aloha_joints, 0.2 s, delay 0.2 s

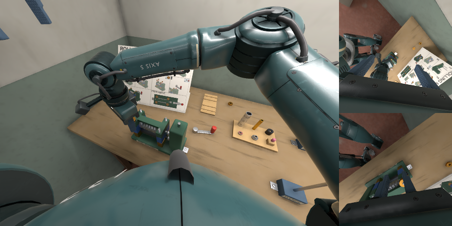R joints 107 -15 -101 81 -71 78 -47, 339 167 141, 1 1 -100, 64 76 1, 34. L joints 159 51 -123 94 -48 112 -41, 357 301 428, 0 0 -100, 98 18 0, 110. Torso joints 407. Base. Head 4 48. Camera 108 6 473, 67 5 -74, 7 -100 0
[2.778, 0.887, -2.152, 1.638, -0.845, 1.955, -0.719, 1.00, 1.868, -0.261, -1.757, 1.421, -1.248, 1.358, -0.820, 0.31, 0.407, 0.000, 0.000, 0.000, 0.068, 0.839]

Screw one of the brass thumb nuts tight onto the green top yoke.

[2.779, 0.889, -2.152, 1.639, -0.846, 1.955, -0.720, 1.00, 1.844, -0.265, -1.766, 1.318, -1.251, 1.381, -0.913, 0.11, 0.407, 0.000, 0.000, 0.000, 0.068, 0.837]
